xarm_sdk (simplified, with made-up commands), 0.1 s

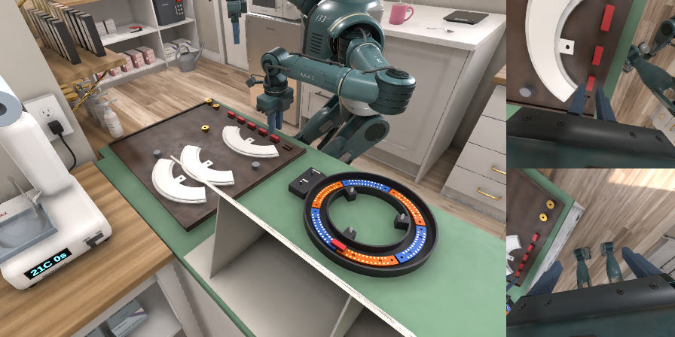R 415 -28 233, 0 0 -100, 0 -100 0, 110. L 308 363 63, 0 -1 -100, -76 -65 0, 20. Base. Camera 380 1133 559, 1 -76 -65, -100 4 -5
right.set_servo_cartesian([415.5, -28.3, 233.3, -179.9, 0.0, 0.0])
right.set_gripper_position(850)
left.set_servo_cartesian([307.7, 362.5, 62.7, 179.9, -0.5, -49.7])
left.set_gripper_position(152)
base.move(0.0, 0.0, 0.0)

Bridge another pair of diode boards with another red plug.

left.set_servo_cartesian([308.5, 361.9, 51.7, 179.6, -0.6, -50.0])
base.move(0.2, -0.1, 0.0)
